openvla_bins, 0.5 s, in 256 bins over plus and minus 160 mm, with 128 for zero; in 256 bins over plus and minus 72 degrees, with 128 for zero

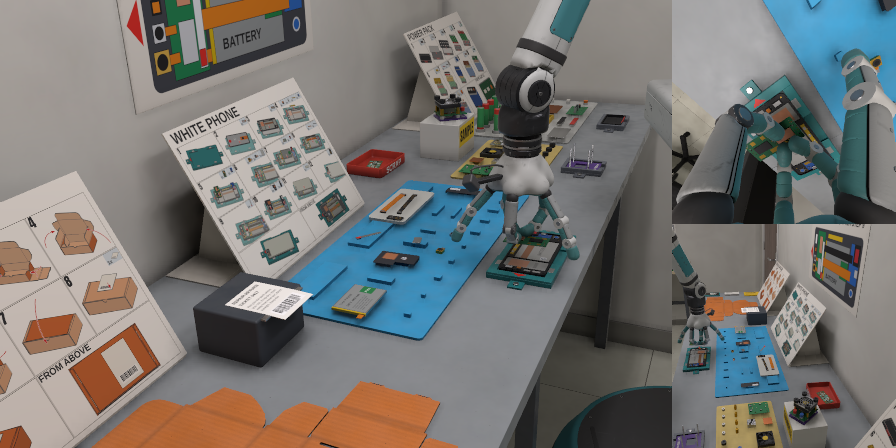R 303 24 1220, 5 92 39, 47 -37 80, 11, tips 0 -13 133, 95 -31 142, 8 11 133, -8 11 132, -95 -31 142. Base. Camera 576, -6 -92 -39

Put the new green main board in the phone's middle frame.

128 134 131 130 126 133 0 128 128 128 128 128 128 128 128 128 128 128 128 128 128 128 128 128 128
